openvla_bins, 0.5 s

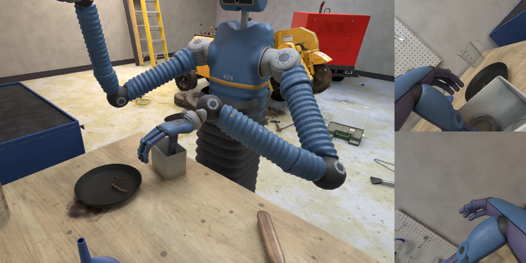R -469 -462 738, 36 32 -88, -93 19 -31, 116, tips 15 -27 139, 23 111 142, 6 111 142, -11 111 137. L -127 85 762, -43 90 13, 68 22 70, 94, tips 15 17 141, 23 -92 142, 6 -92 142, -10 -92 138. Camera 512, 3 -89 -46

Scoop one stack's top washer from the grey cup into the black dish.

128 128 128 128 128 128 255 128 128 128 128 128 128 128 128 128 128 128 128 132 128 131 128 128 128 155 128 118 129 128 134 128 128 134 128 128 132 128
